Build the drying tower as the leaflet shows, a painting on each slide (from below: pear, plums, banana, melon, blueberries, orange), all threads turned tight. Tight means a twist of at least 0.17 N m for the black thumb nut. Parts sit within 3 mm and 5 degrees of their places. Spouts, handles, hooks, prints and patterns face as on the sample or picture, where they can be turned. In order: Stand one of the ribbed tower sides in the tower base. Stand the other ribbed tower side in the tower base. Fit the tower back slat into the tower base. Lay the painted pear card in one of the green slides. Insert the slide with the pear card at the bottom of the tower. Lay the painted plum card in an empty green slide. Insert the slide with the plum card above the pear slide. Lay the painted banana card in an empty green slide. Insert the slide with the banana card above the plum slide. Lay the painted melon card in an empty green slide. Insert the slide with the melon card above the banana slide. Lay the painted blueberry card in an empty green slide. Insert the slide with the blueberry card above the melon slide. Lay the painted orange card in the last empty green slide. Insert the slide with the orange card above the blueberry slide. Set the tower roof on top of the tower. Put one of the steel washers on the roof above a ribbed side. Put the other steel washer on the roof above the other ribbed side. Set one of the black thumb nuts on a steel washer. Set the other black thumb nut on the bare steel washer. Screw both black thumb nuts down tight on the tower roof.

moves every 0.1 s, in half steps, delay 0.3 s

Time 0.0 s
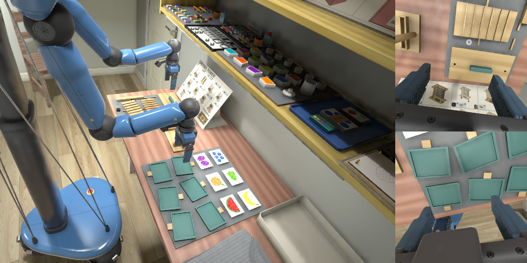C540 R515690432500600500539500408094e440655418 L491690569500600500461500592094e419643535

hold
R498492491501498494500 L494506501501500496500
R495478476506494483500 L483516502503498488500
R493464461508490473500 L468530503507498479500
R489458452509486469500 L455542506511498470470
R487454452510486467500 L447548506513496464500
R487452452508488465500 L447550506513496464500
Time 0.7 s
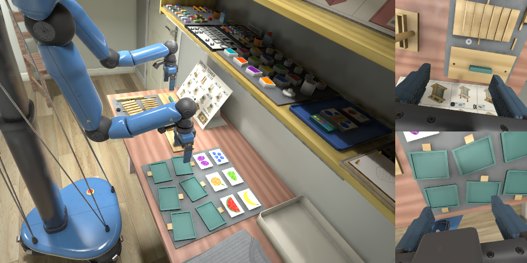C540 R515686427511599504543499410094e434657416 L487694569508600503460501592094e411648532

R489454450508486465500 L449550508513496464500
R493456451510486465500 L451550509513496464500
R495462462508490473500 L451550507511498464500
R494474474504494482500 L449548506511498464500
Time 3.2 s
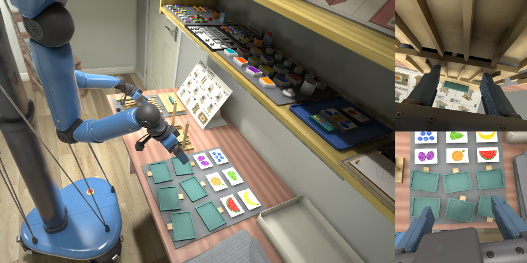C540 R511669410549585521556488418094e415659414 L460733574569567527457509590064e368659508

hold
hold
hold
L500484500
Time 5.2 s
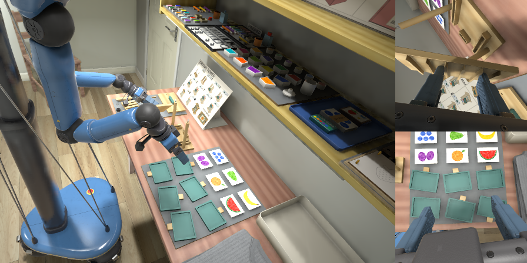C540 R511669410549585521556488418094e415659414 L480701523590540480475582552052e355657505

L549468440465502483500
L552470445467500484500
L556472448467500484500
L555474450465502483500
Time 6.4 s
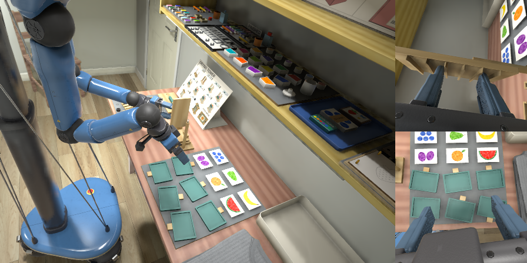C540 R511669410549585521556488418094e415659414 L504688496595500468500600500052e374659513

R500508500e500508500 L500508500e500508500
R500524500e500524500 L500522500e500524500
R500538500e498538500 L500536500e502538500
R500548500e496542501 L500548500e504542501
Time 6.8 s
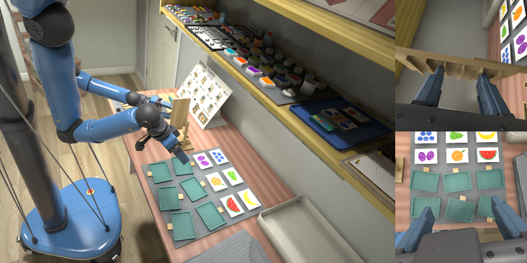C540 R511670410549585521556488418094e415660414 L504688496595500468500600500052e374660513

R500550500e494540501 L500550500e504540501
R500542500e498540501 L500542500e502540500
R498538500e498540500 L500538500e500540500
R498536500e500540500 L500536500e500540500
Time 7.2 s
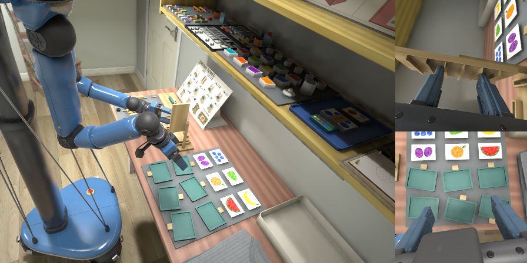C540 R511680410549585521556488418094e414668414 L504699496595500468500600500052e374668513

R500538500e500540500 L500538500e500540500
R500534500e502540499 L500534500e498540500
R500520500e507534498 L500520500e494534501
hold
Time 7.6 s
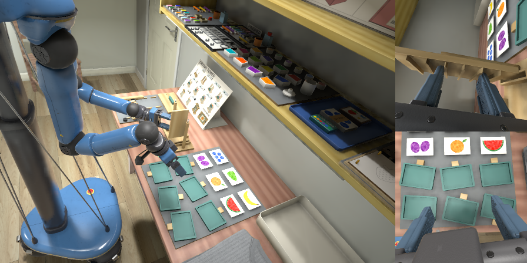C540 R511689410549585521555488418094e414677414 L504707496595500468500600500052e374677513

R500500500
L498498500
hold
hold
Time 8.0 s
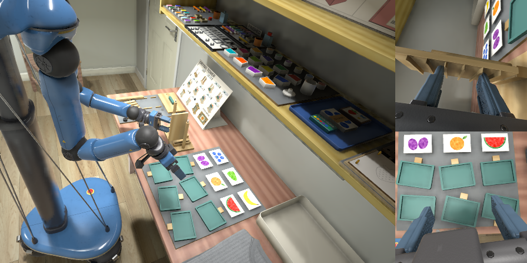C540 R511692410549585521555488418094e415682414 L504710496595500468500600500052e374682513

L516504502
L534508504
L542508506
L540510505
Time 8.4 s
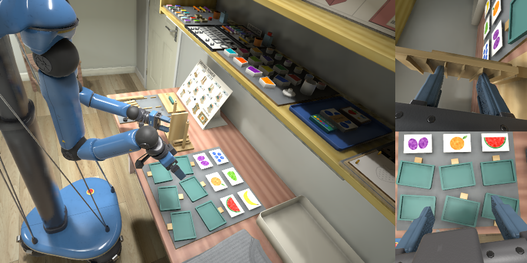C540 R511692410549585521556488418094e415681414 L506711496595500468500600500052e375681513

L524506504
L506500501
hold
hold
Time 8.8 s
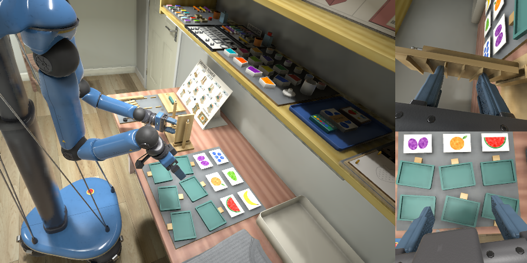C540 R511692410549585521556488418094e415681414 L513712497595500468500600500052e384681513

hold
hold
L500504500500502498500
L498510500
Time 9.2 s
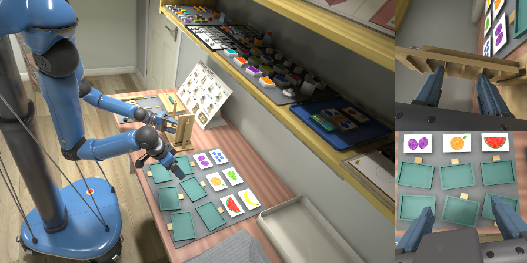C540 R511692410549585521556488418094e415681414 L513712497595500468500600500052e384681513

L498514500
L498518500
L500524500
L500530500
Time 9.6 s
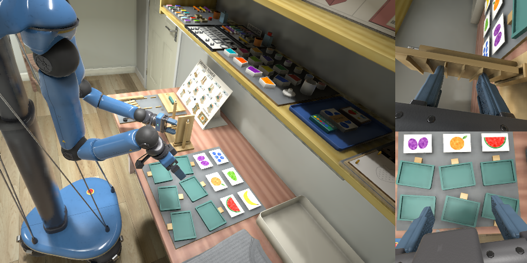C540 R511692410549585521556488418094e415681414 L513714497594500467500600500052e385681513

L500520500
hold
hold
L500502500502500500511
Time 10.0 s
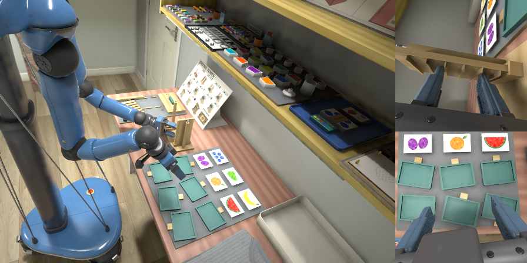C540 R511692410549585521556488418094e415681414 L513719497594499467501600500052e388680513

hold
hold
L500500500
L496498501
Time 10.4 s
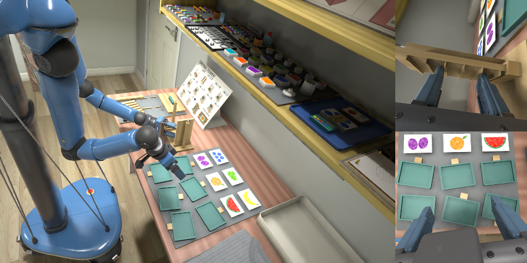C540 R511692410549585521556488418094e415681414 L513720497594500467500600501064e388680513

L478498507
L459498515
L449498523504500501500
L448498529509500504500
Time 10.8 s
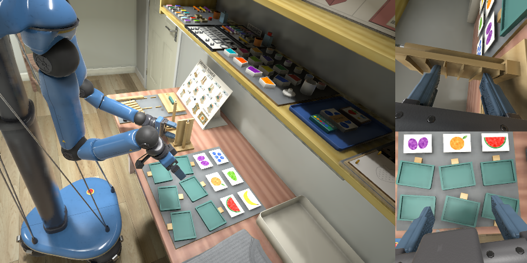C540 R511692410549585521556488418094e415681414 L511719498594500467500600501063e386681513

L454500538519500507500
L462504548531500509500
L467504554535498510500
L467504554536498513500
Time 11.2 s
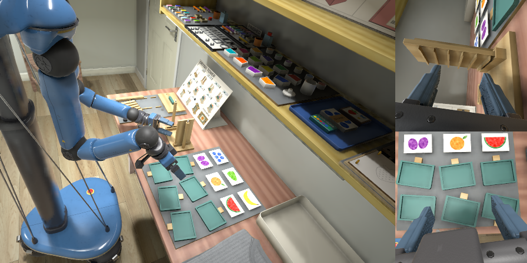C540 R511692410549585521556488418094e415681414 L499720506594508467496599512063e373681513

L467504554536500513500
L467504554536500513500
L465504553536500513500
L466504556536500513500
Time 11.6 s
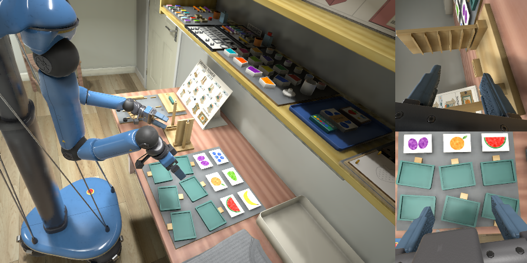C540 R511692410549585521556488418094e415681414 L491720518593525472487591538063e365681510

L466506556536500513500
L466504556536498511500
L466502556536498511500
L464502555536500513500
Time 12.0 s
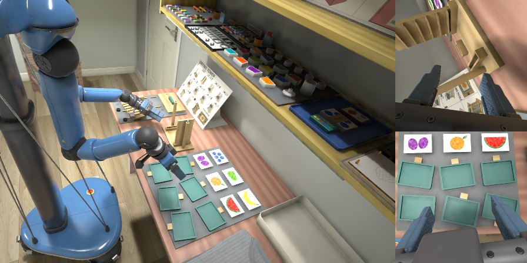C540 R511692410549585521556488418094e415681414 L484721529590539480480578559063e361681507

L466502558536500513500
L466504558536498513500
L466502558536498513500
L466500558536500513500
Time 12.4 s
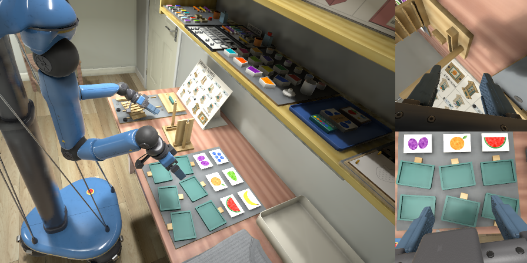C540 R511692410549585521556488418094e415681414 L477722541586550493474557578063e359680504

L464500557536500513500
L464500557536498513500
L466500558536498513500
L467500554534500512500
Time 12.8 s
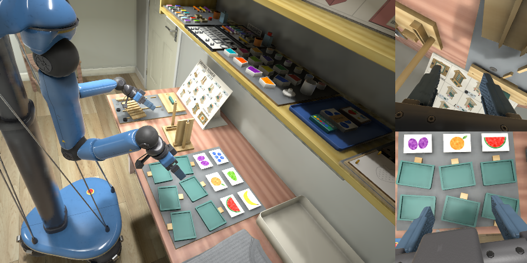C540 R511692410549585521556488418094e415681414 L469722554581559508469530590063e358680501

L473500543527500508500
L483500529517498506500
L493500513
L499498504502500500500
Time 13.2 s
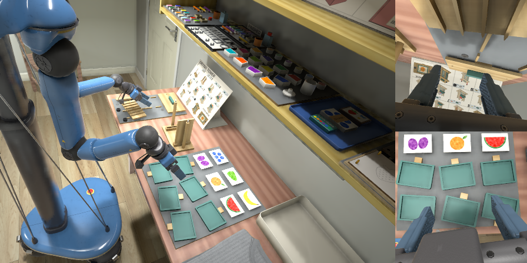C540 R511692410549585521556488418094e415681414 L462722566576561523467505594063e358679499

hold
hold
hold
B499497504
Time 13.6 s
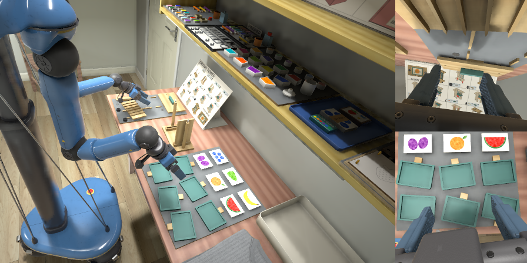C540 R511692410549585521556488418094e415681414 L461722567575561525467501594063e358679499

B497489513
B495478525
B494468535
B493461543
B492457547
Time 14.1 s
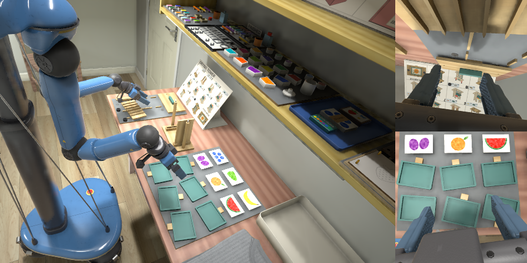C540 R512692411548585522558488419094e417681410 L458723567574562527465501593063e357679494

B492458548
B492461545
L498502504 B493468538
B495476528
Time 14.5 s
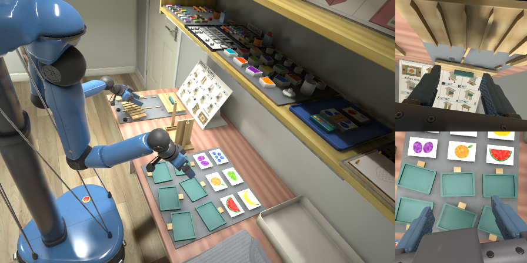C540 R522692411545585528568488428094e427681399 L447722559570561537452501588063e356679473

B498487517
hold
L500502504500500500500
hold
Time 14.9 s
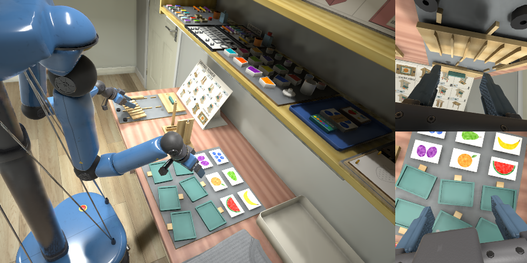C540 R529692414541585533576489436094e435681392 L438722552565561545443501582063e357679459

hold
L499498497
hold
hold
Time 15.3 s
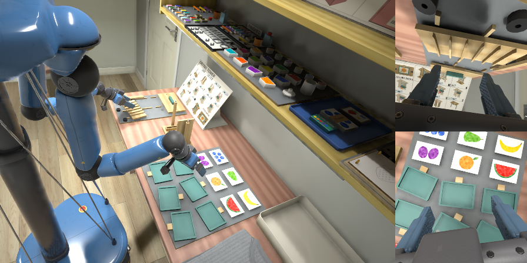C540 R528692416541585533576488436094e435681393 L438722554565561545443501582063e357679460

hold
hold
hold
L510524508
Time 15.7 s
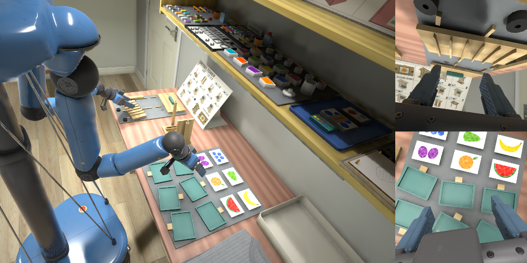C540 R529692414541585533576488436094e435681393 L438722553565561545443500582063e357679459

L518548512
L514548508
L503536502499498502500
L499520502
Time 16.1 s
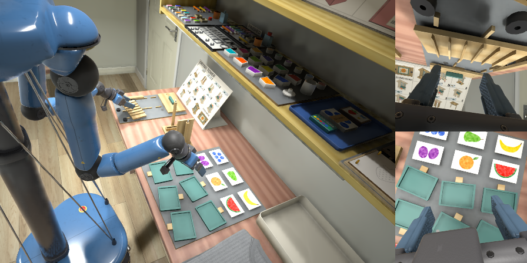C540 R528692415541585533576488436094e435681393 L439726554565561545443501582063e358680462

L498506499500500500500
hold
L498500499500500500481
hold
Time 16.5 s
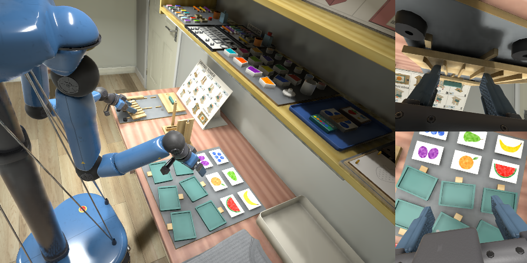C540 R528692415541585533576488436094e435681393 L440732555564562545442500582063e359680463

hold
hold
hold
hold
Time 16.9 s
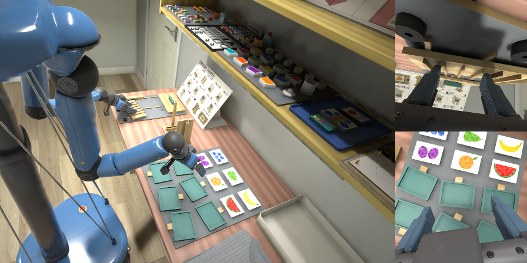C540 R528692415541585533576488436094e435681393 L440732555564562545442500582062e359680463

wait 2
L505476496502500501490
L510454490507500504500
L526456473517502510500
L544466454526504515500
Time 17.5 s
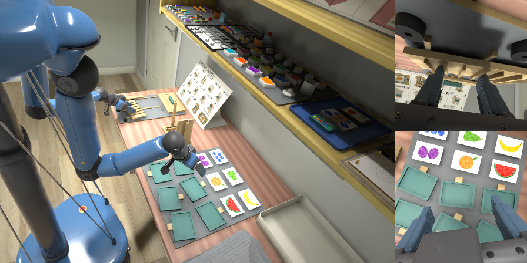C540 R528692415541585533576488436094e435681393 L440732555564562545442500582052e358680463

L553470445531504517500
L553472445533506518500
L552474447533506518500
L553474450532504516500
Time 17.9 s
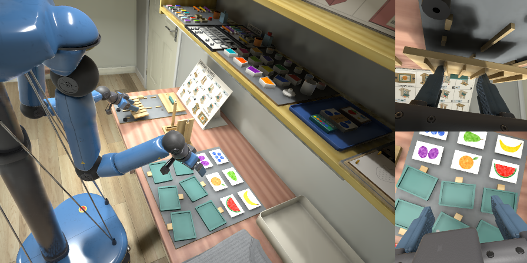C540 R528692415541585533576488436094e435681393 L449722546559559555445479581052e352679464

L551476450532504516500
L548478451533504518500
L545480452533504518500
L544480454533506518500
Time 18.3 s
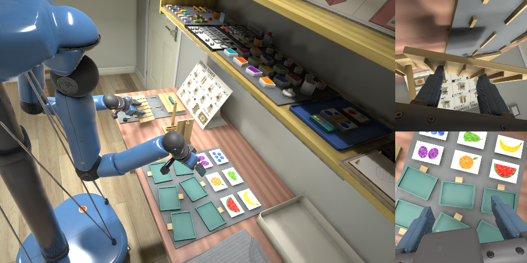C540 R528692415541585533576488436094e435681393 L460717534553551567453452574052e353680473

L543482455533506518500
L540486456533504518500
L539486458533504518500
L538486460531504517500
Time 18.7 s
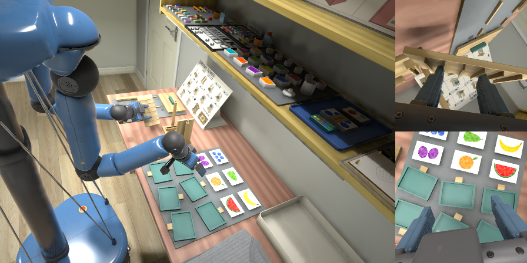C540 R528692415541585533576488436094e435681393 L470713524549540577464429560052e362681477

L539488462531504517500
L541490468533504518500
L544494479533504518500
L548498492531506517500
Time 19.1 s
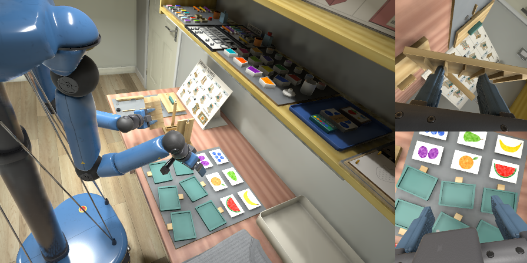C540 R528692415541585533576488436094e435681393 L479710515547526584476412540052e374681476

L551500508531506517500
L551504519531504517500
L553506527528504516500
L555508533521502512500
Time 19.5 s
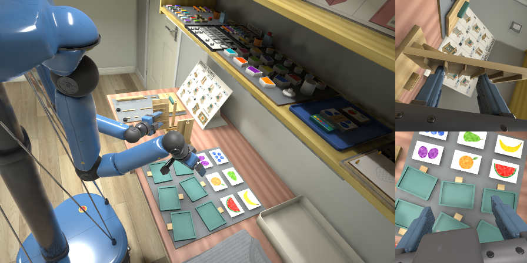C540 R528692415541585533576488436094e435681393 L488709512547512587489403520052e386679474

L550510533512502507500
L541510530
L522506519
hold
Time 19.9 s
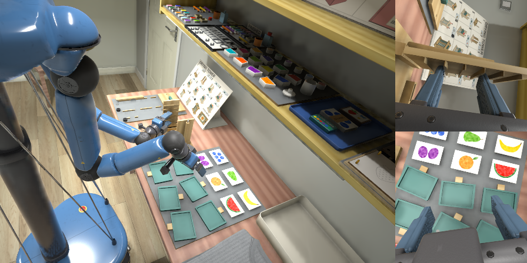C540 R528692415541585533576488436094e435681393 L502711519549500587499400500052e402675474

hold
hold
hold
L500500500
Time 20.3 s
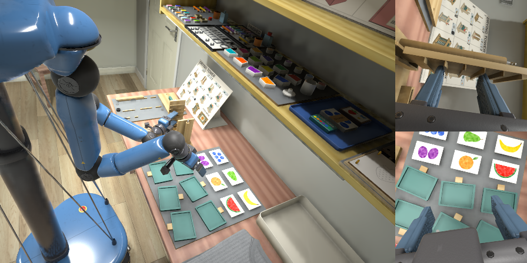C540 R528692415541585533576488436094e435681393 L505712522549500587500400500052e406673475

L500502500
L500506500499498502500
L501512498
L501516498
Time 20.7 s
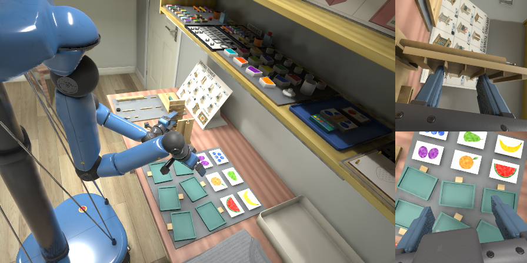C540 R528692415541585533576488436094e435681393 L504712522549500587500400500052e406673475

L500522500
L500528500
L500524500
L500512500
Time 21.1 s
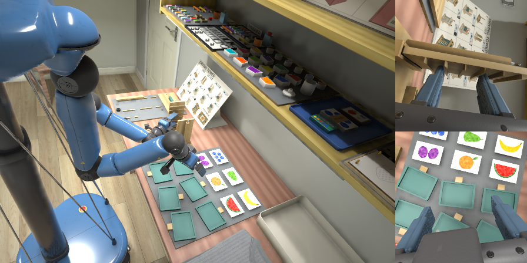C540 R528692415541585533576488436094e435681393 L505715521548501588500400500052e410671474

hold
hold
L500502500498500499511
hold
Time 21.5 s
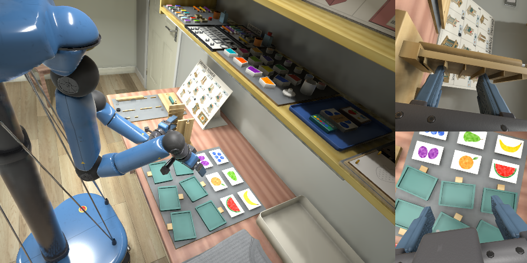C540 R528692415541585533576488436094e435681393 L505719521548500588500400500052e414669474

hold
hold
hold
L500500500500500500500
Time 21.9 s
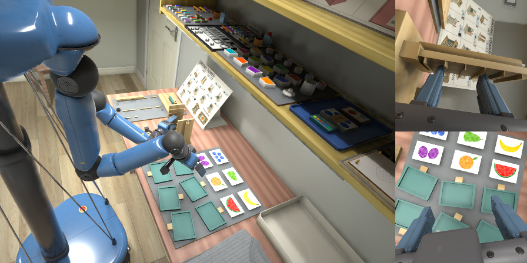C540 R528692415541585533576488436094e435681393 L505719522548500588500400500059e415668474

L497500498
L489498483
L478498465
L467496461497500498500
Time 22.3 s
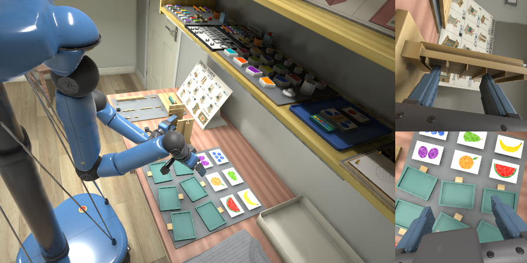C540 R528692415541585533576488436094e435681393 L504720521548501588500400501063e414669474

L455498470492500498500
L436504499482498495500
L423506528474498490500
L413506545470498488500
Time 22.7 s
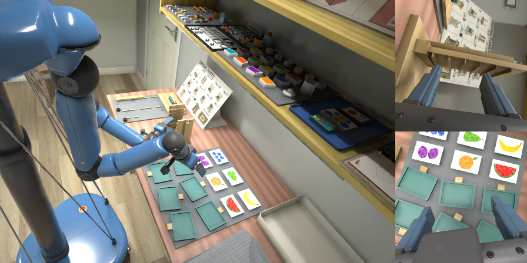C540 R528692415541585533576488436094e435681393 L496719514548504588499400506063e402675472

L407506549467498486500
L408506547465498485500
L412506547467496486482
L421506548467496486500
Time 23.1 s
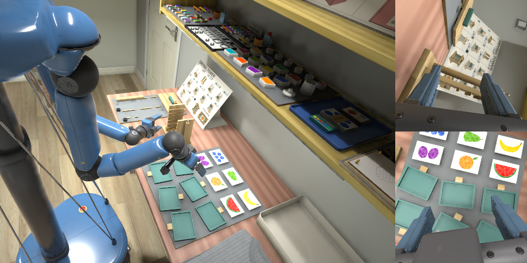C540 R528692415541585533576488436094e435681393 L476722524548522585490405530063e376681476

L430506548466498488500
L438506546466498488500
L445508545464496487500
L454508545464496487500
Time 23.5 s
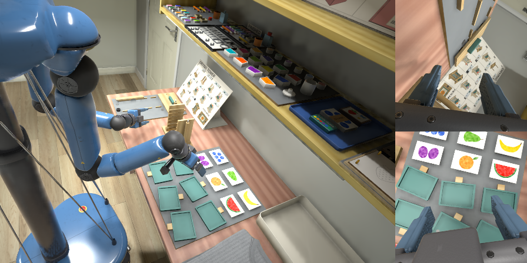C540 R528692415541585533576488436094e435681393 L461723533549537579481416551048e355681475

L460506547467496486500
L463506546467496486500
L464506544466498488500
L464506544466498488500
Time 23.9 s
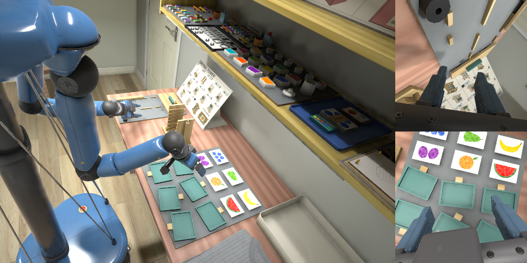C540 R528692415541585533576488436094e435681393 L449725545552554566471438573045e349679467

L462504548466498488500
L460504551464498487500
L457502552464498487500
L454500554464498487500
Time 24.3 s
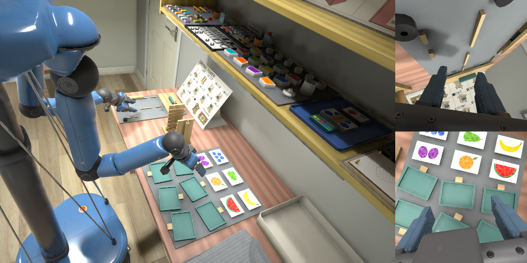C540 R528692415541585533576488436094e435681393 L440726555557564551464463586045e355680463

L449500559464498487500
L448500560466498488500
L445498561466498488500
L443496565464496487500
